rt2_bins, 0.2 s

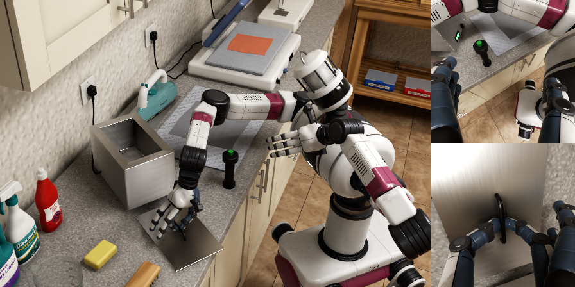R 724 28 29, 26 14 -96, 95 15 28, 1, tips 0 -11 144, 23 78 145, 0 7 146, -23 78 145. L 360 37 261, 19 -76 -62, -98 -17 -9, 126, tips 0 76 145, 23 -74 147, 0 -74 147, -23 -74 147. Camera 1127 1151 1236, -34 -73 -60, -92 40 3

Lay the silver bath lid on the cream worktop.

0 128 128 129 128 128 128 251 128 116 132 128 128 128 128 145 136 128 128 128 128 128 128 128 128 128 0 128 128 128 128 128 128 128 128 128 128 128 128
